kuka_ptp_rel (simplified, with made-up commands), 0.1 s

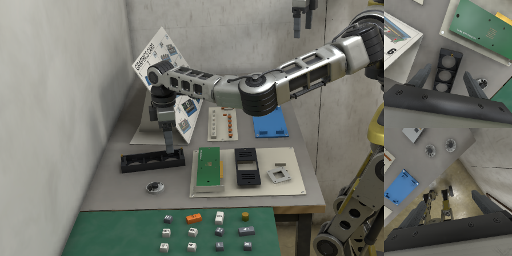R joints 109 57 -90 123 -72 98 -113, 347 -207 235, 0 0 -100, 0 -100 0, 110. L joints 67 53 -62 64 -106 92 -134, 518 432 69, 0 0 -100, -62 78 0, 78. Torso joints 436. Base. Camera -186 1391 722, 48 -75 -46, -86 -51 -7

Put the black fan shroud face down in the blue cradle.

L: PTP_REL {A1 -0.52, A2 -0.24, A3 -0.14, A4 -0.63, A5 -0.11, A6 -0.79, A7 -0.36}
